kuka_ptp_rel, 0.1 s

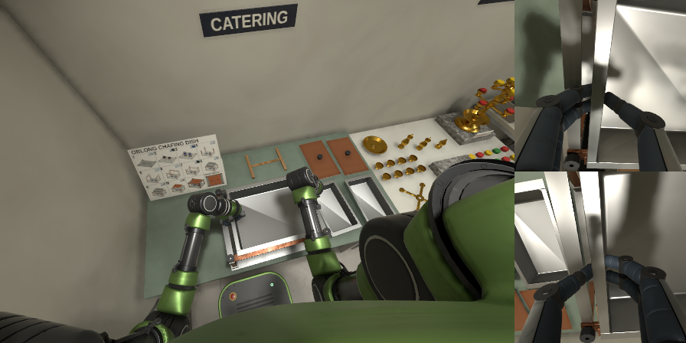R joints 5 -10 110 -39 -95 -101, 398 -315 199, 0 1 -100, -1 100 1, 8, tips 0 -13 144, 12 12 145, -12 12 144. L joints -23 -6 106 38 -82 114, 395 9 199, 1 -3 -100, 0 -100 3, 5, tips 0 11 144, 12 -11 145, -12 -11 145. Torso joints 835. Base. Camera 100 -18 1026, 51 -13 -85, -25 -97 0

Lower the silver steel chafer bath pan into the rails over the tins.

R: PTP_REL {A1 -0.23, A2 -0.03, A3 -0.07, A4 -0.25, A5 -0.02, A6 0.28}
R: GRIP(0.0)
L: GRIP(0.0)
